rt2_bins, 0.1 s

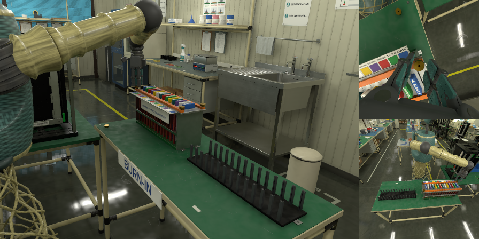R 805 208 229, 0 0 -100, 75 66 0, 32. Base. Camera -84 -1080 538, 65 69 -32, 73 -68 4

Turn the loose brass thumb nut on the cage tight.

0 128 128 128 128 128 168 182 128 128 128
